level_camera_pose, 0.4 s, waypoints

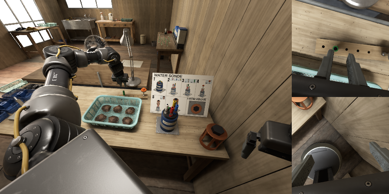R 302 273 79, 30 95 0, 78 -25 -57, 110. L -181 484 708, 3 93 38, 100 0 -8, 26. Head 40 41. Camera 632, 0 65 76, 100 0 0
R575568270530595500578475443110 L455621427503593538600500492026 E500500

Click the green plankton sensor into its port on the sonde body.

L452632430502593538600500494026
